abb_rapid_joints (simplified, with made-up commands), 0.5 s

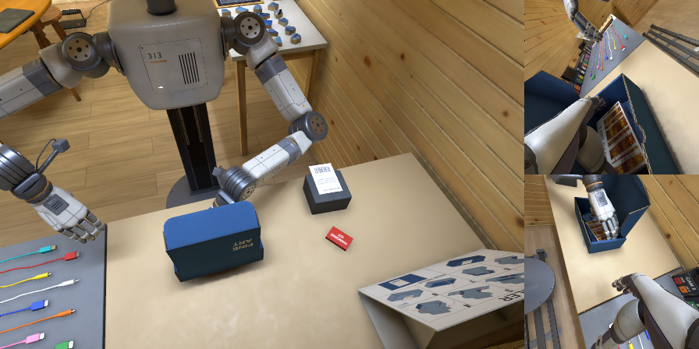R joints 48 73 -44 117 88 -83 2, 420 -315 958, -35 -13 -93, 72 60 -35, 96, tips 15 -12 123, 21 106 124, 4 106 125, -13 107 122, -28 103 103. L joints 47 26 -62 99 56 -56 -21, 528 -25 839, 20 -5 -98, -23 97 -10, 96, tips 15 28 114, 21 -121 114, 4 -121 116, -12 -122 112, -29 -119 91. Torso joints 686. Base. Camera 919 12 1646, -58 18 -80, 28 96 2
T_ROB_R: MoveAbsJ [47.9,73.0,-43.8,117.1,88.5,-83.4,2.3], v10, fine, tool0;
T_ROB_R: g_MoveTo 96.0;
T_ROB_R: Set_thumb [14.9,-12.5,122.9];
T_ROB_R: Set_index [20.7,106.3,123.8];
T_ROB_R: Set_middle [4.2,106.3,125.5];
T_ROB_R: Set_ring [-12.7,107.1,121.9];
T_ROB_R: Set_little [-27.9,103.2,102.9];
T_ROB_L: MoveAbsJ [46.8,25.6,-61.9,98.6,56.4,-56.4,-21.1], v10, fine, tool0;
T_ROB_L: g_MoveTo 96.0;
T_ROB_L: Set_thumb [14.9,28.0,113.6];
T_ROB_L: Set_index [20.8,-121.2,114.3];
T_ROB_L: Set_middle [4.0,-121.5,115.6];
T_ROB_L: Set_ring [-12.2,-121.8,112.2];
T_ROB_L: Set_little [-28.9,-118.5,90.9];
Set_torso [686.3];
Set_base [0.0,0.0,0.0];

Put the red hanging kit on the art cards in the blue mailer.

T_ROB_R: MoveAbsJ [47.9,73.0,-43.9,117.2,88.4,-83.4,2.4], v10, fine, tool0;
T_ROB_R: Set_thumb [14.8,-12.6,123.3];
T_ROB_R: Set_index [20.7,106.1,123.9];
T_ROB_R: Set_middle [4.3,106.1,125.5];
T_ROB_R: Set_ring [-12.8,106.6,122.0];
T_ROB_R: Set_little [-28.2,104.0,102.7];
T_ROB_L: MoveAbsJ [50.4,27.9,-59.6,105.1,59.2,-61.2,-15.6], v150, fine, tool0;
T_ROB_L: Set_thumb [15.3,28.3,113.3];
T_ROB_L: Set_index [20.7,-121.2,114.3];
T_ROB_L: Set_middle [3.9,-121.5,115.5];
T_ROB_L: Set_ring [-12.1,-122.0,112.1];
T_ROB_L: Set_little [-28.9,-118.7,91.1];
Set_base [0.0,-0.1,0.0];
